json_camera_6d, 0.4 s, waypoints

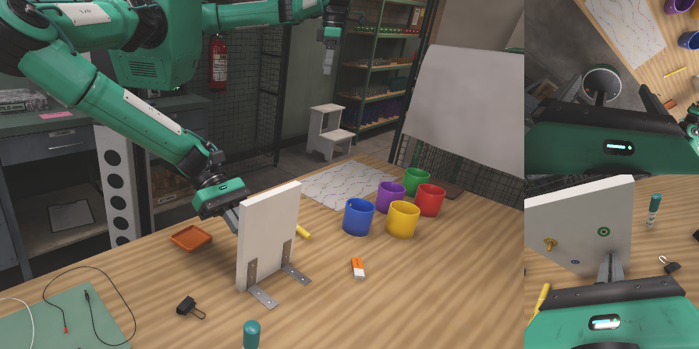R -32 124 681, 55 77 -32, -73 26 -63, 4. L 205 -339 1081, -7 90 43, -13 42 -90, 110. Camera 507, 7 -90 -43
{"right": {"position": [-0.032, 0.124, 0.681], "rotation": [0.410, -0.580, -0.704, -0.729, 0.256, -0.635], "gripper": 0.004}, "left": {"position": [0.205, -0.339, 1.081], "rotation": [0.989, 0.120, -0.086, -0.129, 0.421, -0.898], "gripper": 0.110}}

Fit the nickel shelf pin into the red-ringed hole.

{"right": {"position": [-0.032, 0.124, 0.681], "rotation": [0.410, -0.587, -0.698, -0.728, 0.249, -0.638], "gripper": 0.024}, "left": {"position": [0.204, -0.339, 1.081], "rotation": [0.989, 0.118, -0.087, -0.129, 0.420, -0.898], "gripper": 0.110}}
